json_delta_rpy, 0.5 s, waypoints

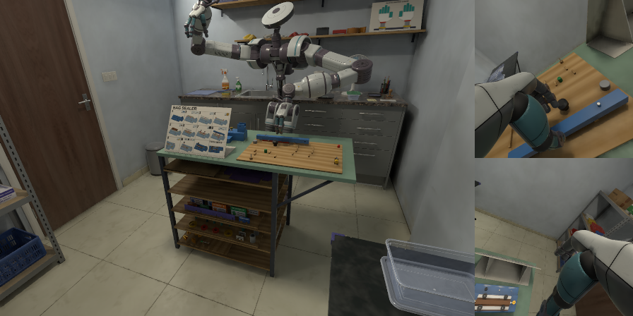R 650 -221 1495, 0 0 -100, 100 0 0, 119, tips 21 -14 152, 30 130 154, 6 130 155. L 519 320 919, 0 1 -100, -96 -29 0, 51, tips 21 -22 153, 34 -94 155, 9 -93 154. Base. Camera 1834 1043 1395, -70 -58 -41, -63 78 -4

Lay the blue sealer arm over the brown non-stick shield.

{"right": {"position": {"x": -0.5, "y": -0.2, "z": -0.3}, "rotation": {"roll": -0.1, "pitch": -0.1, "yaw": -0.1}, "thumb": {"thumb_x": 0.0, "thumb_y": 0.1, "thumb_z": 0.0}}, "left": {"position": {"x": -3.4, "y": 0.4, "z": -28.4}, "rotation": {"roll": 0.2, "pitch": 0.0, "yaw": -0.1}, "grip": 0.36, "thumb": {"thumb_x": 0.0, "thumb_y": -4.0, "thumb_z": 0.0}, "index": {"index_x": 0.0, "index_y": 6.0, "index_z": -1.0}, "middle": {"middle_x": 0.0, "middle_y": 4.0, "middle_z": 0.0}}, "base": {"forward": 0.0, "left": -0.1, "turn_left": 0.0}}
